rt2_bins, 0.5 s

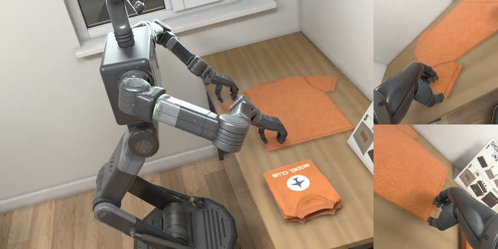R 460 -66 43, 0 0 -100, 99 12 0, 36, tips 15 21 125, 21 72 126, 4 72 126, -12 73 122, -28 75 109. L 324 272 43, 0 0 -100, -99 -12 0, 40, tips 15 -19 124, 21 -74 125, 4 -75 125, -12 -75 122, -27 -77 109. Base. Camera 260 -1409 1174, -7 80 -59, 98 -5 -19

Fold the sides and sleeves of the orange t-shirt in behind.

0 129 129 114 129 123 130 160 128 128 128 128 128 128 128 128 128 128 128 128 128 128 128 130 130 115 130 122 130 150 128 128 128 128 128 128 128 128 128 128 128 128 128 128 128 128 128 128
